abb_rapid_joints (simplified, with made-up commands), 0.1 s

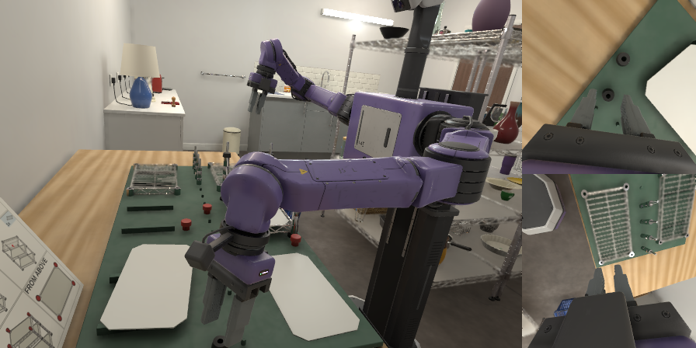R joints 116 72 93 117 -33 -128 0, 443 -296 263, 21 0 -98, 98 3 21, 20. L joints 87 48 90 51 -69 -92 -118, 658 476 53, 18 11 -98, 52 -86 0, 42. Torso joints 672. Base. Camera 728 832 407, -27 -91 -32, -96 25 10
T_ROB_R: MoveAbsJ [116.2,71.8,92.7,116.8,-32.7,-127.9,0.4], v10, fine, tool0;
T_ROB_R: g_MoveTo 19.8;
T_ROB_L: MoveAbsJ [87.0,47.7,89.6,50.6,-69.4,-91.9,-117.7], v10, fine, tool0;
T_ROB_L: g_MoveTo 42.0;
Set_torso [671.8];
Set_base [0.0,0.0,0.0];

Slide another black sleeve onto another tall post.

T_ROB_L: MoveAbsJ [85.1,46.4,88.9,48.3,-70.3,-88.6,-119.6], v150, fine, tool0;
